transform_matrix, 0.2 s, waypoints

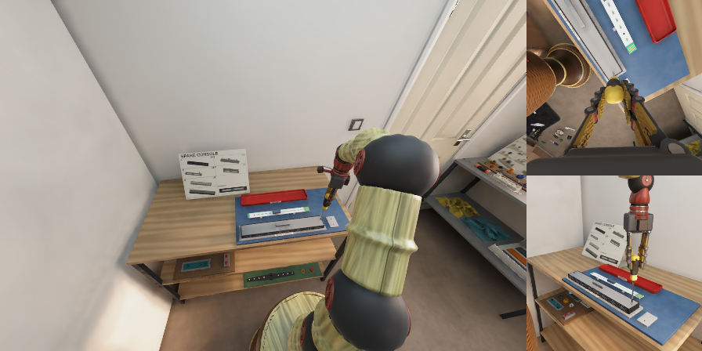R 452 -359 230, 0 0 -100, 72 -70 0, 30. Camera 54 155 901, 69 -28 -67, -38 -93 0
matrix: 0.698 0.716 0.001 0.452 0.716 -0.698 0.002 -0.359 0.002 -0.001 -1.000 0.230; gripper: 0.030

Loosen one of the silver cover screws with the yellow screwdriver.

matrix: 0.955 0.297 -0.002 0.450 0.297 -0.955 0.001 -0.357 -0.002 -0.002 -1.000 0.231; gripper: 0.000
